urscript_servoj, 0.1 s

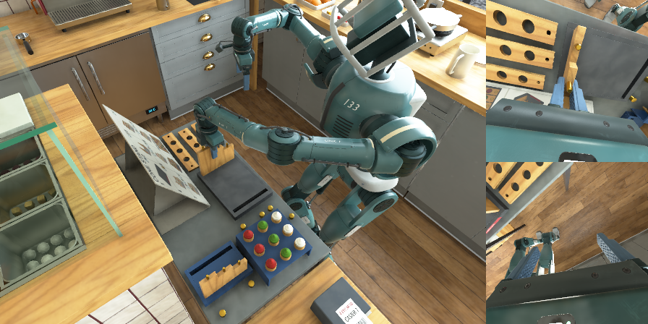R joints 115 86 -99 123 -80 103 -142, 331 -374 217, 1 0 -100, 0 -100 0, 110. L joints 92 -16 -102 44 100 -85 -98, 511 -110 103, -2 4 -100, -40 91 4, 12. Torso joints 415. Base. Camera 574 653 966, -14 -62 -77, -97 24 -1
servoj([2.0093, 1.5032, -1.7227, 2.1424, -1.3932, 1.7903, -2.4853]) # right
rq_move(0) # right
servoj([1.6055, -0.2755, -1.7867, 0.7625, 1.7523, -1.4825, -1.7050]) # left
rq_move(227) # left
set_torso([0.415])
set_base([0.000, 0.000, 0.0000])

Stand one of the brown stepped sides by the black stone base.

servoj([2.0129, 1.5031, -1.7195, 2.1409, -1.3894, 1.7960, -2.4857]) # right
servoj([1.6175, -0.2169, -1.8222, 0.8783, 1.7697, -1.3994, -1.6548]) # left
rq_move(255) # left
set_torso([0.413])
set_base([0.000, 0.000, -0.0004])
